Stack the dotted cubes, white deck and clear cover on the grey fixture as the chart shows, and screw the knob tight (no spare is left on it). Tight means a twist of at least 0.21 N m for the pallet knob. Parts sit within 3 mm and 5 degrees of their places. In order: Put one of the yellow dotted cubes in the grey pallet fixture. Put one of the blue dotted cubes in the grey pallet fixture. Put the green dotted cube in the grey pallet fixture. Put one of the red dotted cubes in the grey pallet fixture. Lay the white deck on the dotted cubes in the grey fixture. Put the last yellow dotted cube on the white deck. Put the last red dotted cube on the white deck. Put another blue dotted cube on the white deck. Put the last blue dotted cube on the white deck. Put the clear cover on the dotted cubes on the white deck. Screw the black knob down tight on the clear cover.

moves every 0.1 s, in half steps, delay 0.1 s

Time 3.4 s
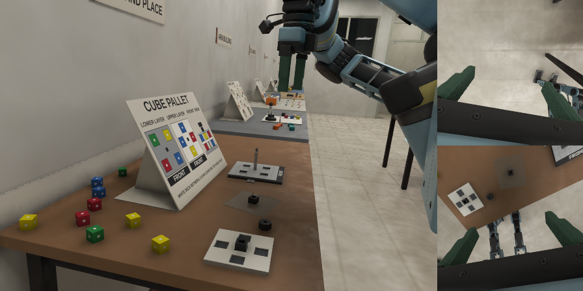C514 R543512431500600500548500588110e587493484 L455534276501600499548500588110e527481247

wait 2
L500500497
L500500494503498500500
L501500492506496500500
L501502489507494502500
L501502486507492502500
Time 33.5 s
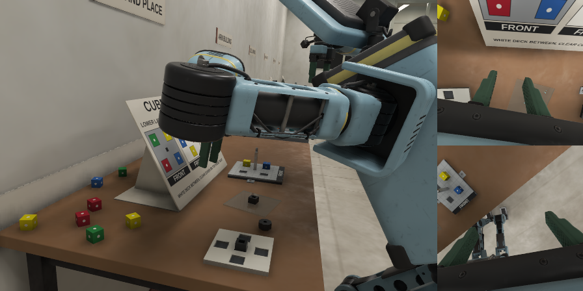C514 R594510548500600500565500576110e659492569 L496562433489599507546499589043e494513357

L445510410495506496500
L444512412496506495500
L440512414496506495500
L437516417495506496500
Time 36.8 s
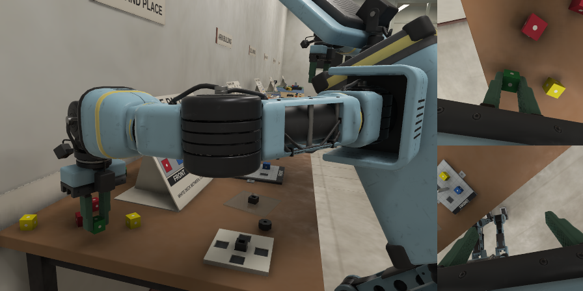C514 R594510548500600500565500576110e659492569 L445582391499600500560500580024e503521342

L591482522501490498500
L597498531500490500500
L595504547500492497500
L588504562500492497500
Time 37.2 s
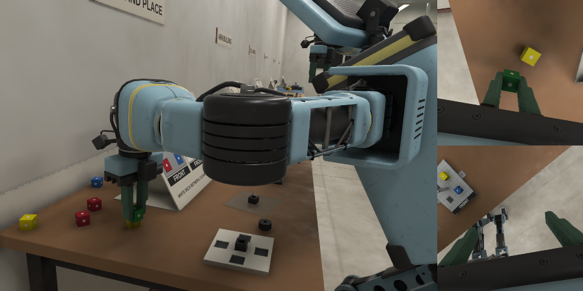C514 R594510548500600500565500576110e659492569 L465579396499600500554501584024e510520335

L577504574501490498500
L567504584501492498500
L558504592501492498500
L553502596500492500500e447498563
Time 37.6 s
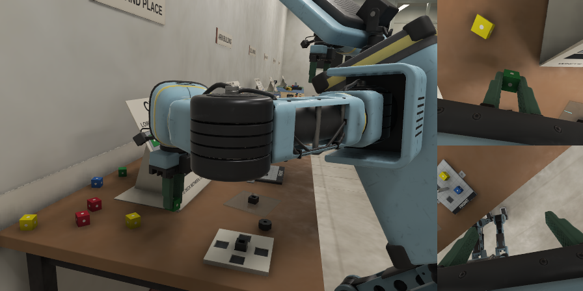C514 R594510548500600501565500576110e659492569 L481579413500600500548500588024e506520339

L550500596500492500500
L547500596501492498500
L550504596501492498500
L549500597502492501500
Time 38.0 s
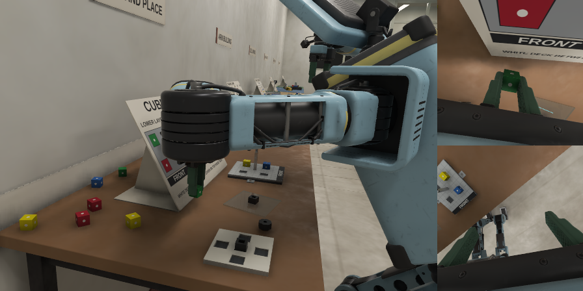C514 R594510548500600501565500576110e659492569 L492580434501600500542500591024e494521356

L547500596502492501500e465498599
L547502596501492498500e471494604
L549500595501492498500
L550500596502492501500
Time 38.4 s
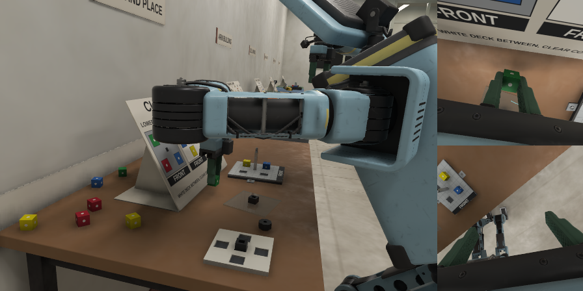C514 R594510548500600501565500576110e659492569 L503580456501600500537500593024e486521379

L549500597502494501500
L549502595501494498500
L549500595501492498500e513500608
L549500595502492501500e520498606
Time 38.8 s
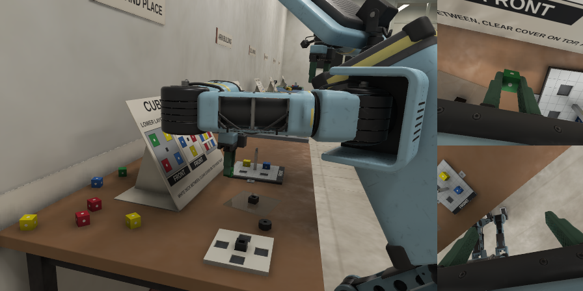C514 R594510548500600501565500576110e659492569 L514581477501600500531500595024e485522403

L549500595502492501500e527500603
L545502589503492500500e531502594
L534500568503494500500
L523500545
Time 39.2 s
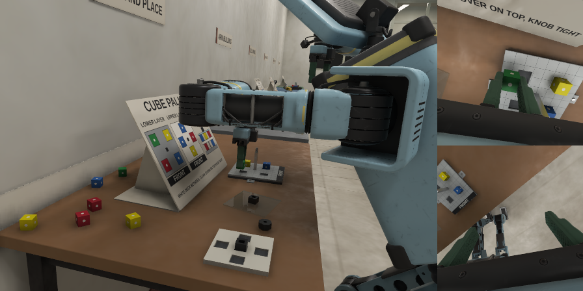C514 R594510548500600500565500576110e659492569 L524581497501600500525500597024e491522426

L511500521
hold
hold
L500500500
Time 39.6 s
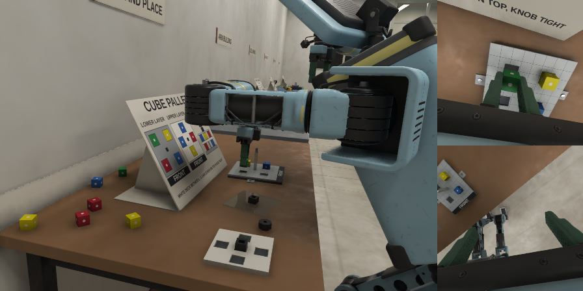C514 R594510548500600501565500576110e659492569 L526581501501600501525499597024e494523432

hold
L499506502500498500500
L499516502
L499522502
L499518502
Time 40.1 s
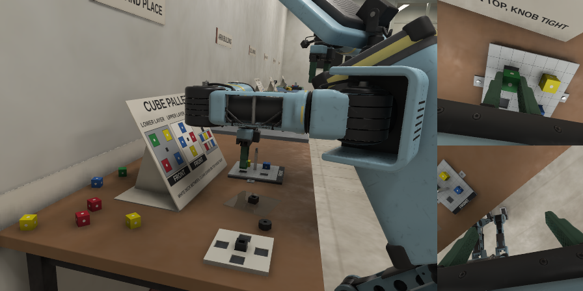C514 R594510548500600501565500576110e659492569 L526583502501600500524499597024e494524432

L500514500
L500514500
L500512500
L500508500
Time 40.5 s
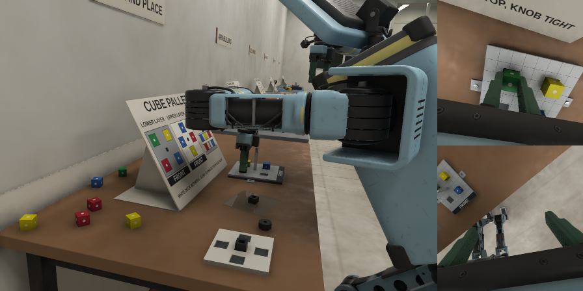C514 R594510548500600501565500576110e659492569 L526586502501600501524499597024e494526432

L500504500500500500514
L500502500500500500510
hold
hold
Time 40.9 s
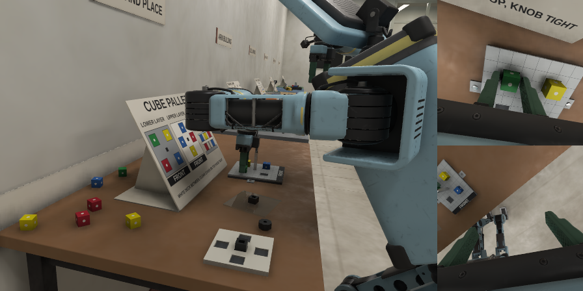C514 R594510548500600500565500576110e659492569 L526587502501600501524499597034e494526432

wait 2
L500474500500500500509
L498452493
L484450465500504500500e482468464
L467462435499508502500e471472435
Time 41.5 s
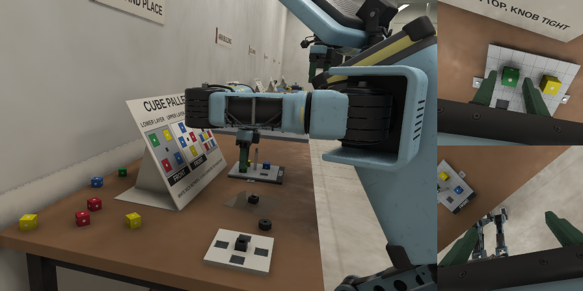C514 R594510548500600500565500576110e659492569 L526582501501600501524499597043e493524432

L455480413497508500500e468486416
L451496405498508499500e471498400
L450500404500508500500e477500392
L451502403498508499500e483502389
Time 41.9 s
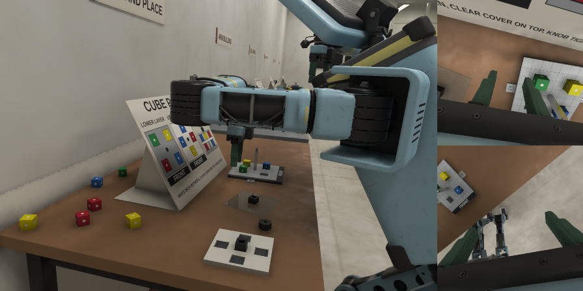C514 R594510548500600500565500576110e659492569 L517577484500600500530499595043e487520413

L453502404498508499500e492500391
L453502404497508500500e499500389
L450502404499508502500e509498392
L451502403498508499500
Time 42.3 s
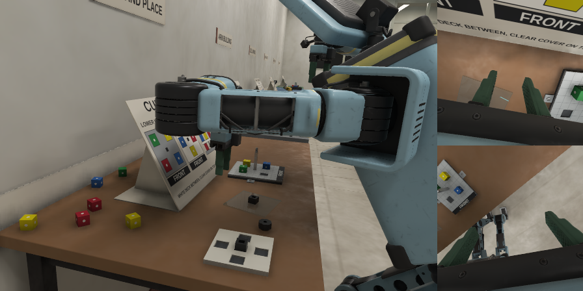C514 R594510548499600500565500576110e659492569 L506577462500600501536499593043e485520389

L453502404498508499500
L451504403497508500500
L450502404499508502500
L451502405500508500500
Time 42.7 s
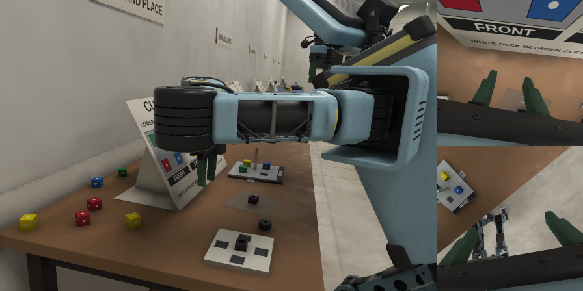C514 R594510548500600500565500576110e659492569 L495578441500600500542500591043e490521364

L453502404498508499500
L451502403497508500500
L446502406499508502500
L440502414500510500500
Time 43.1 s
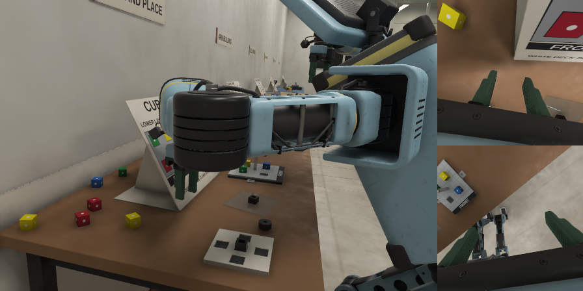C514 R594510548500600500565500576110e659492569 L485578419500600500547500588043e501520345

L425502433498510499500
L409502458497512500500
L401504495499512502500
L399504527499510502500e452502557
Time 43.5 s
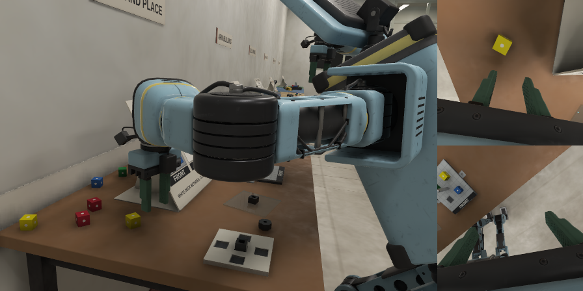C514 R594510548500600501565500576110e659491569 L468578404500600500554500584043e506520339

L404502547499508502500e445498576
L408498558499508502500e445496586
L410502562499508502500
L414502560500508503500
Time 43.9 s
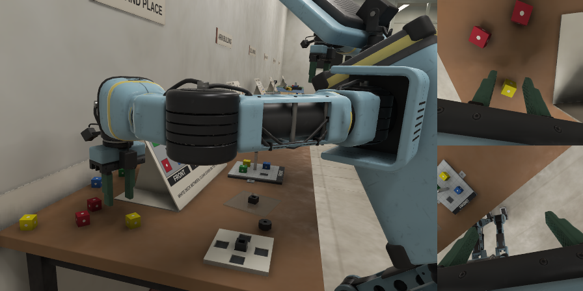C514 R594510548500600501565500576110e659492569 L447579412501600500560500580043e495520354

L434500548500506503500
L457500533499504502500
L478500519
hold
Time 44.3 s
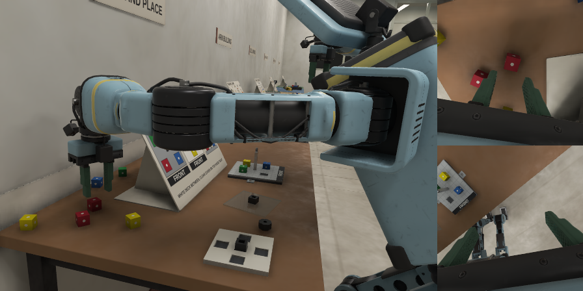C514 R594510548500600501565500576110e659492569 L432580422500600500564500577043e488521371

hold
hold
L494518505502502501500
L488538509503504500500
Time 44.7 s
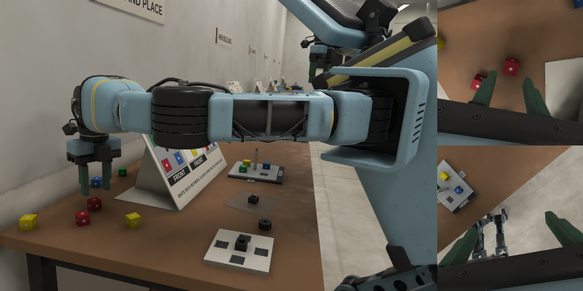C514 R594510548500600501565500576110e659492569 L431580423500600499564501577043e488521372

L492544507501504498500
L498538503
L499522502
hold
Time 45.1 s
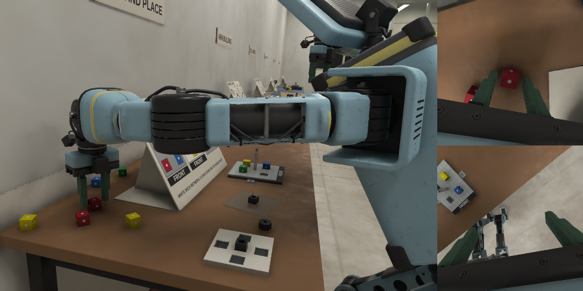C514 R594510548500600500565500576110e659492569 L429588424500600501566499575043e487524374

hold
L501500498500500500460
L501500498500500500460
L500500500500500500460
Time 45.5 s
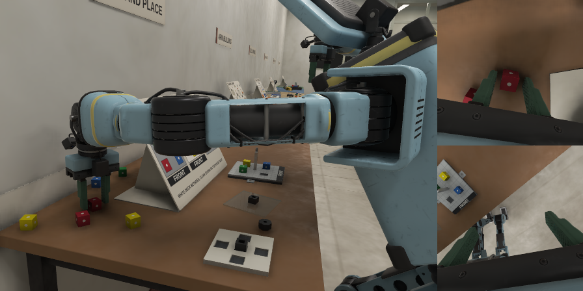C514 R594510548500600500565500576110e659492569 L429589424500600501566500575041e487525374

hold
hold
hold
L500474500
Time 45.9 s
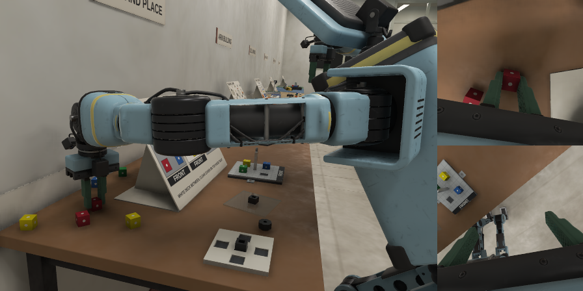C514 R594510548500600500565500576110e659492569 L429589424500600501566500575024e487525374

L505450496
L533446480500496500500
L563456460500492500500e528480421
L581472446500490500500e537480405
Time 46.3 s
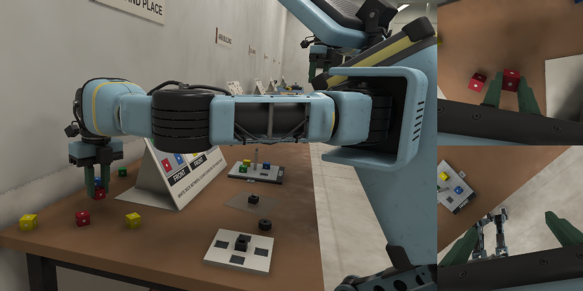C514 R594510548500600500565500576110e659492569 L434580421499600500564500577024e488522370

L589486442501492498500
L593494440500492497500
L594490446500492497500
L601494456500492497500
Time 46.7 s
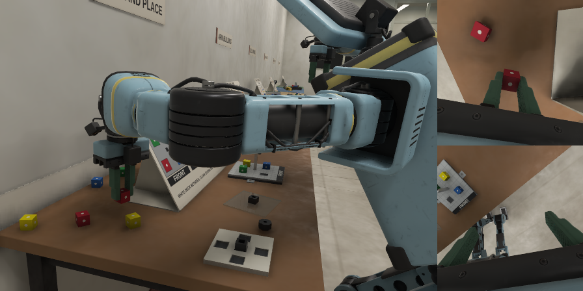C514 R594509548500600501565500576110e659492569 L454576409499600500559500581024e498520349

L604494476500490500500
L602494507500490500500
L597494538500490497500
L584496564500490497500
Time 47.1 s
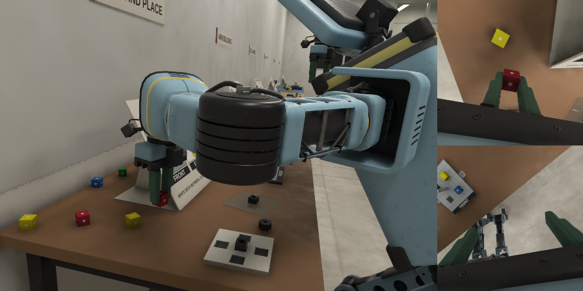C514 R594510548500600501565500576110e659492569 L476574407499600500553501585024e508520337

L575496580501492498500
L569496588501492498500e450490563
L564496591501492498500
L563496593500492500500
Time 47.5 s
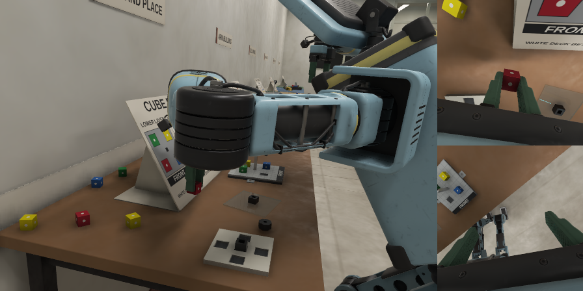C514 R594509548500600501565500576110e659492569 L492573424499600500547500588024e500519346

L565498590500492500500
L564496591503492500500
L562496590503494500500e465492609
L562496590501494498500
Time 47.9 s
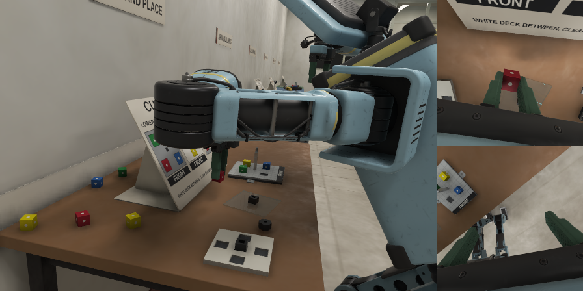C514 R594510548500600501565500576110e659492569 L507572444499600500542500591024e489519367

L562496590501492498500
L565498590500492500500
L565496590502492501500e498490619
L562496590503492500500
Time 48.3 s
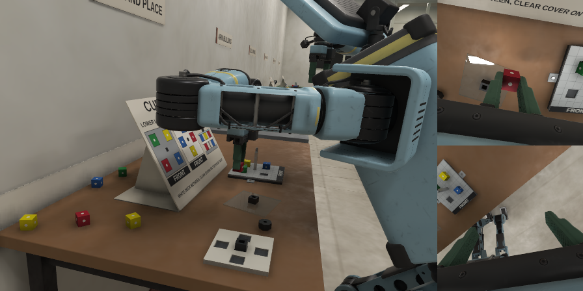C514 R594510548500600501565500576110e659491569 L521571464500600499536501593024e485518394

L562494590501492498500
L562496590500492500500
L562500587502492501500
L558516582503492500500e539500595
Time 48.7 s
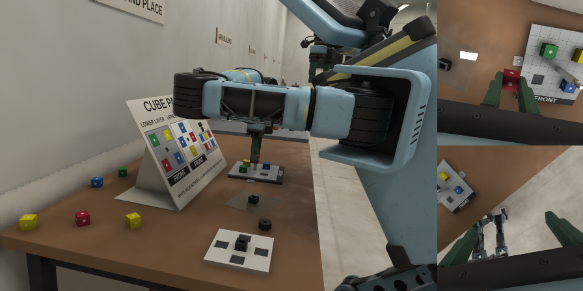C514 R594510548500600501565500576110e659492569 L534571484500600499530501595024e489516420

L551532572503492500500e538512579
L532542547503494500500e527522551
L513542520500496500500
L501526506
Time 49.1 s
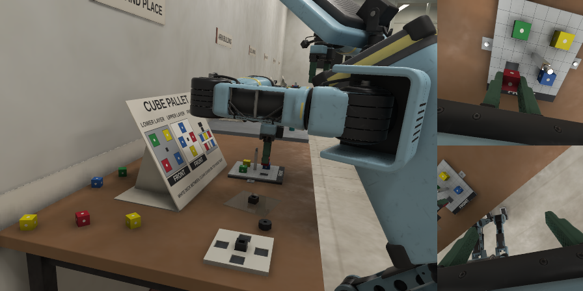C514 R594510548500600500565500576110e659491569 L544578497500600499525501597024e496519437

hold
hold
L498500499
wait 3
L498500499
hold
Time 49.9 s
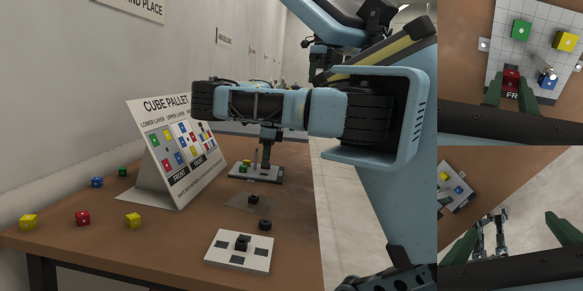C514 R594510548500600501565500576110e659492569 L544580497500600499525501597024e497521438

hold
hold
L502514501
L502526501
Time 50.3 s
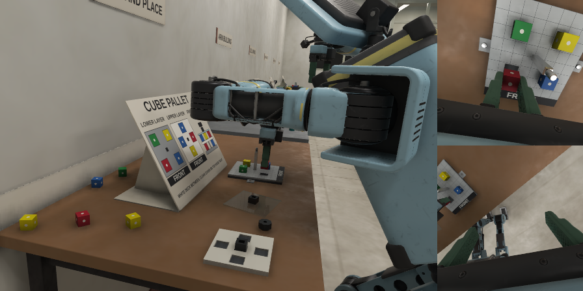C514 R594510548500600501565500576110e659492569 L544580497500600499525501597024e497521437

L500524500
L500516500
L500514500
L500514500
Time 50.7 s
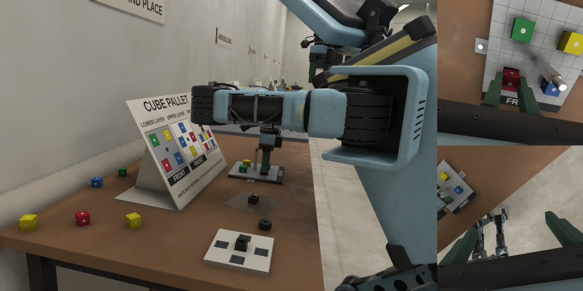C514 R594510548500600501565500576110e659492569 L544585497500600499525501597024e497524438

L500510500
L500506500500500500515
L500502500500500500510
hold
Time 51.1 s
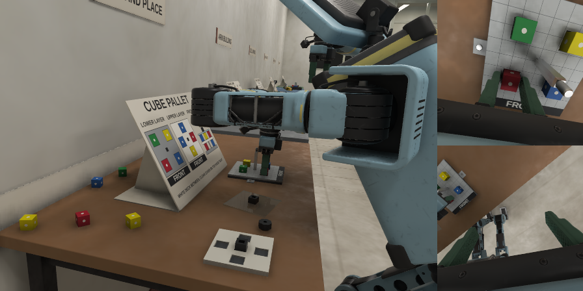C514 R594510548500600501565500576110e659492569 L544587497500600499525501597035e497525438

L500500500
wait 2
L500478500500500500506
L499456494501500498500
L493452467499500494500
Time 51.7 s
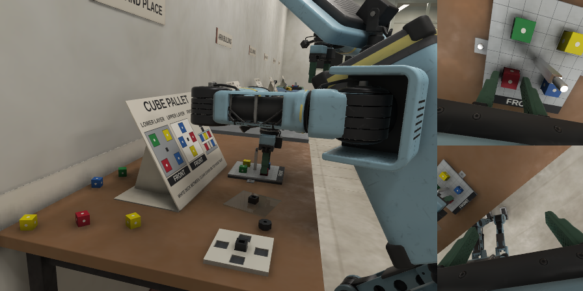C514 R594510548500600500565500576110e659492569 L544584497500600500525501597040e497524438

L486460436497500490500e469480441
L480478414497500488500e463490419
L477494405498500489500
L475502401497500490500
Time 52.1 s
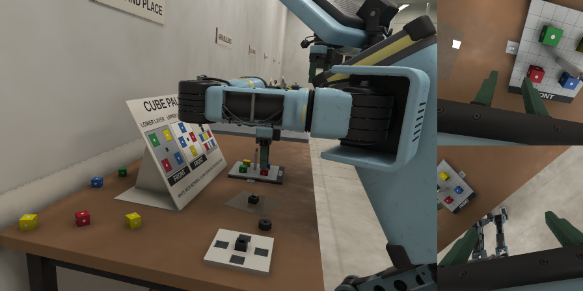C514 R594510548500600500565500576110e659492569 L540577482507600499525500597040e491520425

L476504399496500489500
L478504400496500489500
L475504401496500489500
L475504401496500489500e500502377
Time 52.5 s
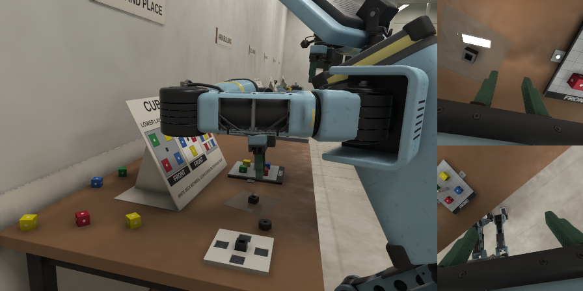C514 R594510548500600500565500576110e659492569 L535577460514599497525499597040e485523401

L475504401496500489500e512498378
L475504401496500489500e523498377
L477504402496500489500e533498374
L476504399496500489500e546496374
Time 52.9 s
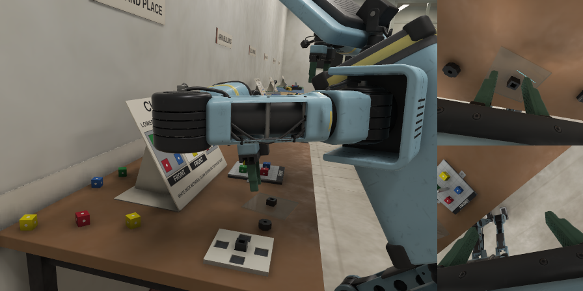C514 R594510548500600500565500576110e659492569 L530578438523597495524499597040e487523374

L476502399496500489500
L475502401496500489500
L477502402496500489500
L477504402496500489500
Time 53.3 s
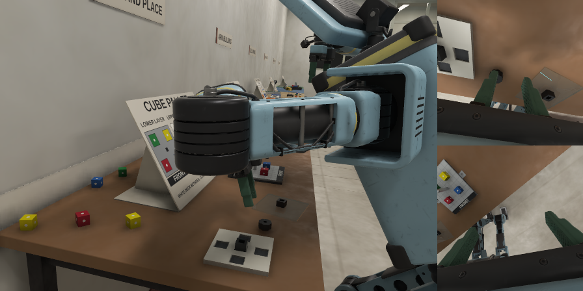C514 R594510548500600500565500576110e659492569 L524578416531595493524499597040e500522346

L475502401496500489500
L477502402497500490500
L479502409497500490500
L482502431496500492500e549496465
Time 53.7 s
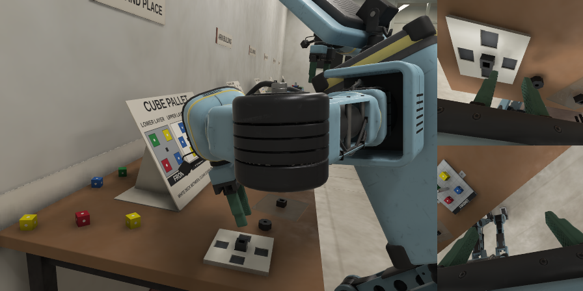C514 R594510548500600500565500576110e659492569 L519578394538592492524499597040e518518328

L487502455496500495500
L494500478
L498500493500500500500
L500500500
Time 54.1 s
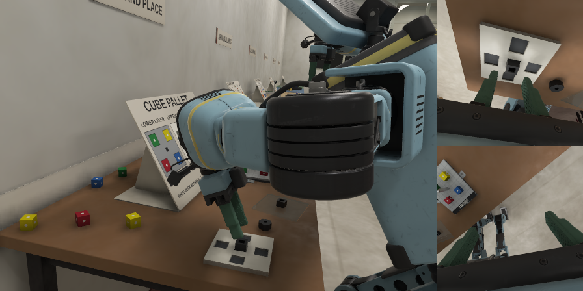C514 R594510548500600500565500576110e659492569 L517579386541591491524499597040e526518322

hold
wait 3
L500500503
hold
hold
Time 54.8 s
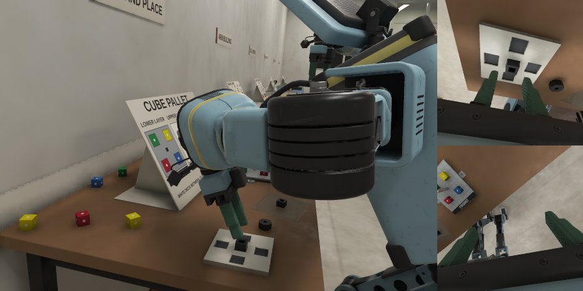C514 R594510548500600501565500576110e659492569 L517579386541591491523499597040e526518322

hold
L503516500
L506530499498500499500
L508532499
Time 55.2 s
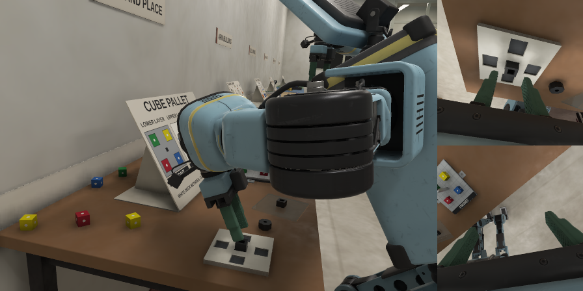C514 R594510548500600501565500576110e659492569 L517581386541591491523499597040e526517322

L507528498
L504516498
hold
hold
